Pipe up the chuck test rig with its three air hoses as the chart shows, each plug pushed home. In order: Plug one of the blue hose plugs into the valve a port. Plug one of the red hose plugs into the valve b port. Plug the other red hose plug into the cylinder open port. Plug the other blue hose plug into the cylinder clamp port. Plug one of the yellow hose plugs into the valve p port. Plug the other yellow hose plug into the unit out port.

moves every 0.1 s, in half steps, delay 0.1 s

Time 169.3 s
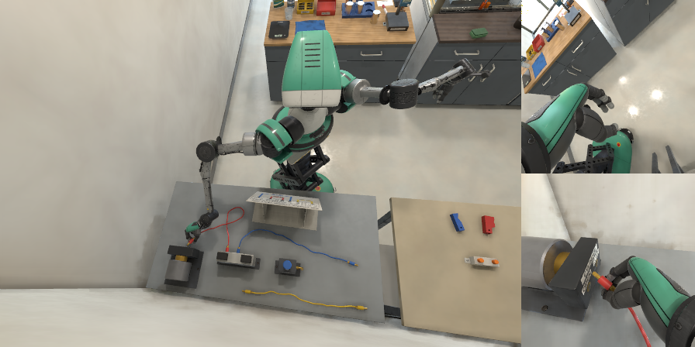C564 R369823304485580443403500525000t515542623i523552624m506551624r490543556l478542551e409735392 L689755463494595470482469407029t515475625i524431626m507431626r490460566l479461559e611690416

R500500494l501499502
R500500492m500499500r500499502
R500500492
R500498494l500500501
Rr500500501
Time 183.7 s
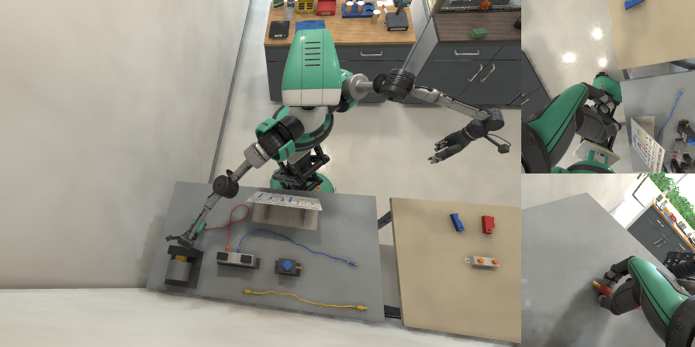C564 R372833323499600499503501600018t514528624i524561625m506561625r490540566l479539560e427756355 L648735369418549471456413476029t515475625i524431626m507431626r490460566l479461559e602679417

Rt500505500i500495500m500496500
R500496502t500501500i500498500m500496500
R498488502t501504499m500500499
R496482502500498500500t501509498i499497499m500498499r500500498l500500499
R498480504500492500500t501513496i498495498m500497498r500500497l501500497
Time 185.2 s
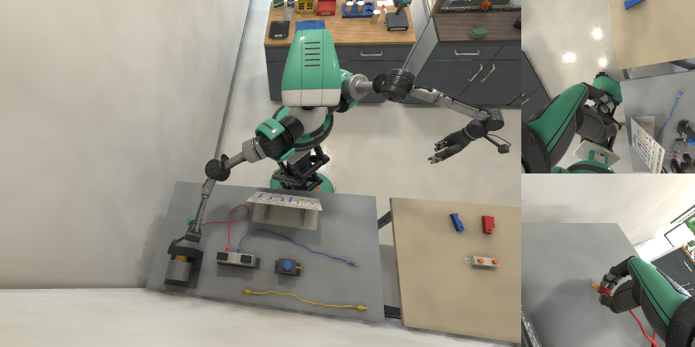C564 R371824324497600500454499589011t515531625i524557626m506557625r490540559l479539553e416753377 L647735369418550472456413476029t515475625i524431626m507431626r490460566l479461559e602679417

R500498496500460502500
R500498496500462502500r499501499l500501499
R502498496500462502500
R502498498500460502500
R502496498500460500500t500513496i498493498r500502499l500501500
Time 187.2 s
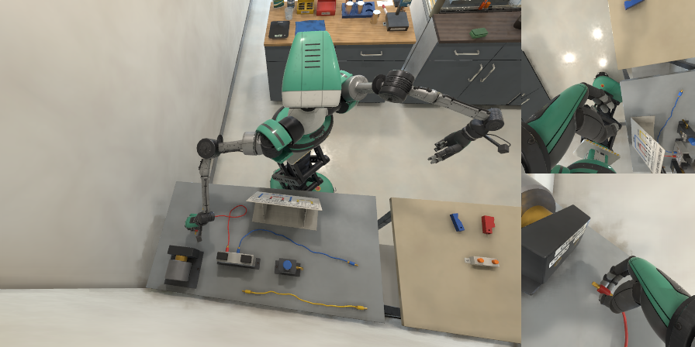C564 R371823321494600495401495513011t515532624i524558626m506557625r490543556l478542551e410736396 L647735369418550472456413476029t515475625i524431626m507431626r490460566l479461559e602680417

hold
hold
hold
hold
hold
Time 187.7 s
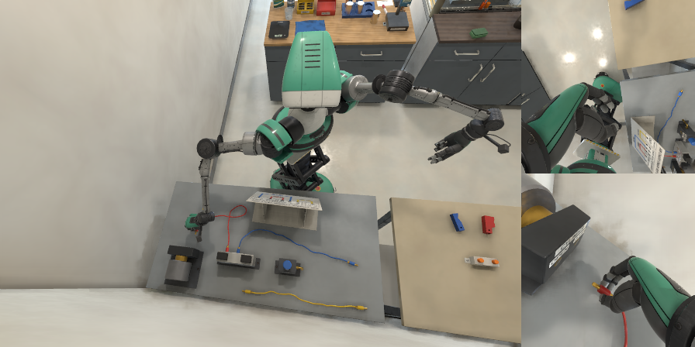C564 R371823321494600495401495513011t514531625i524557626m506557625r490543556l478542551e410736396 L647735369418550472456413476029t515475625i524431626m507431626r490460566l479461559e602680417

hold
hold
hold
hold
hold
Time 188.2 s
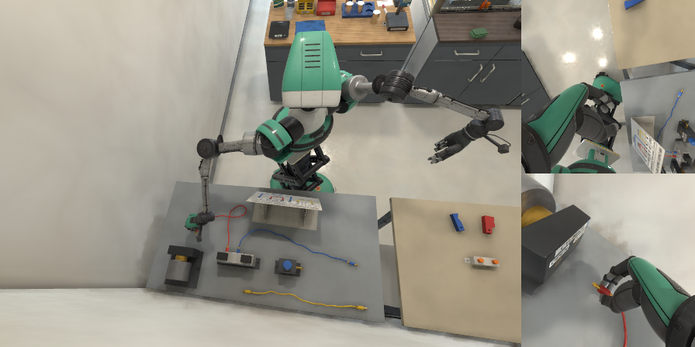C564 R371823321494600495401495513011t514531625i524557626m506557625r490543556l478542551e410736396 L647735369418550472456413476029t515475625i524431626m507431626r490460566l479461559e602680417

hold
hold
hold
hold
hold
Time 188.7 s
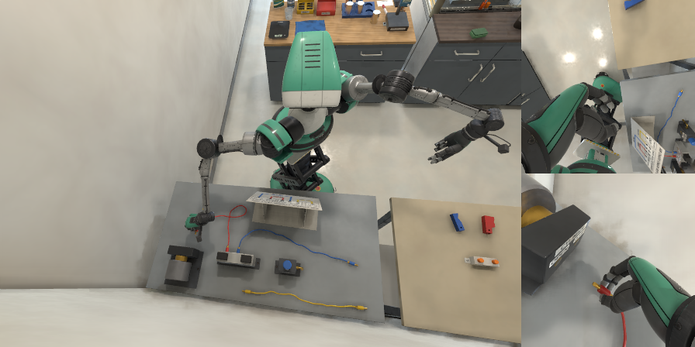C564 R371823321494600495401495513011t514531625i524557626m506557625r490543556l478542551e410736396 L647735369418550472456413476029t515475625i524431626m507431626r490460566l479461559e602680417

R498500490
R495498480502498500500t502513496m500495497
R492498464504496500500
R492498452504496500500
R492496448504496500500
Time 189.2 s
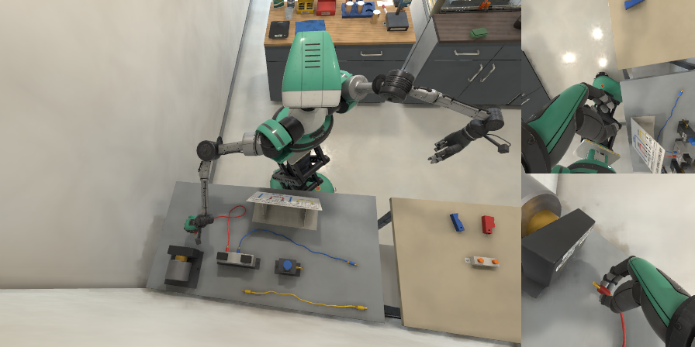C564 R370823318494600496401495511011t514531625i524557626m506557625r490543556l478542551e410736392 L647735369418550471456413476029t515475625i524431626m507431626r490460566l479461559e602680417

R492496452502496500500
R494498462
R497498472
R497498482
R498498490
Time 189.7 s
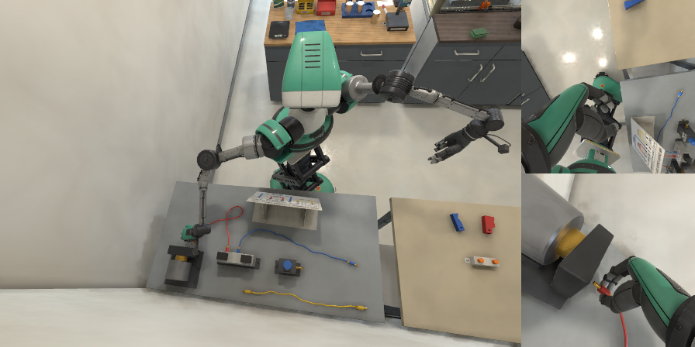C564 R368822306495600498401495509011t515531624i524557626m506556624r490543556l478542551e411738381 L647735369418550472456413476029t515475625i524431626m507431626r490460566l479461559e602680417

hold
hold
R500500500
R500500500502500500500
hold
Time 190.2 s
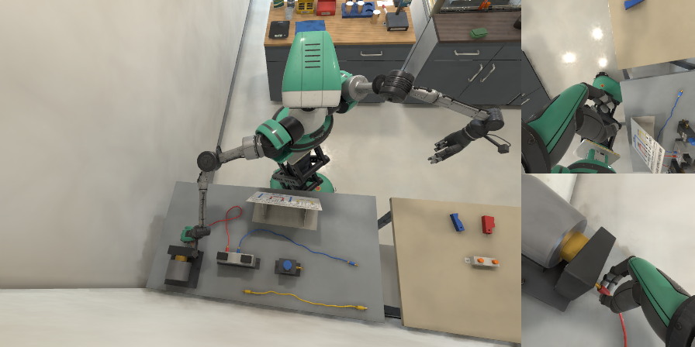C564 R368822305495600498401495509011t515532624i524558626m506556624r490543556l478542551e411738380 L647735369418550472456413476029t515475625i524431626m507431626r490460566l479461559e602680417

hold
hold
hold
hold
Rm500497499
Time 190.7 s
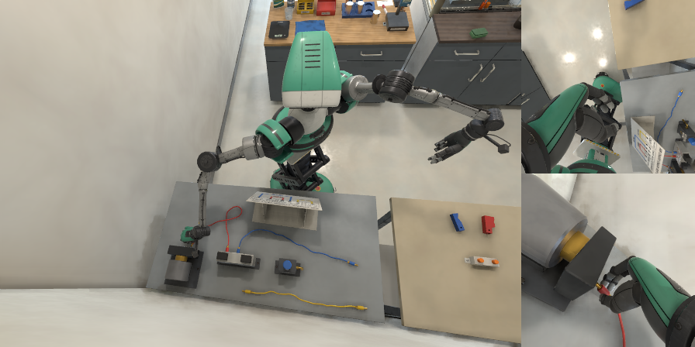C564 R368822305495600499401495509010t515532624i524558626m506556624r490543556l478542551e411738379 L647735369418550472456413476029t515475625i524431626m507431626r490460566l479461559e602680417

hold
hold
hold
hold
hold
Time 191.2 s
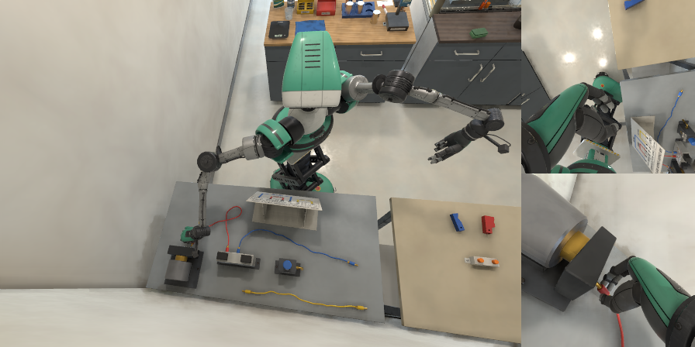C564 R368822305495600499401495509010t515532624i524558626m506556624r490543556l478542551e411738379 L647735369418550472456413476029t515475625i524431626m507431626r490460566l479461559e602680417

hold
hold
hold
hold
hold
